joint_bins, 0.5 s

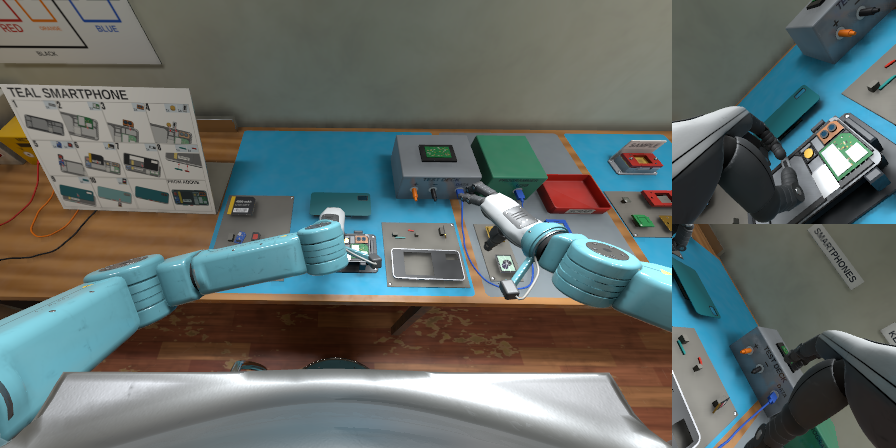R joints 7 76 -37 133 -10 -40 67, 434 -295 127, 43 -6 -90, 85 36 39, 96, tips 15 -12 123, 21 106 124, 4 106 125. L joints 45 15 -77 107 2 -91 77, 429 3 47, 5 0 -100, -100 2 -5, 6, tips 18 -32 106, 18 -62 108, 7 -44 65. Torso joints 306. Base. Head 0 58. Camera 138 0 587, 53 0 -85, 0 -100 0

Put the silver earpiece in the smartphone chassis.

128 128 128 128 128 128 128 255 128 128 128 128 128 128 128 128 128 129 104 126 97 124 132 134 0 128 128 128 128 128 128 128 128 128 128 128 128 128 128 128
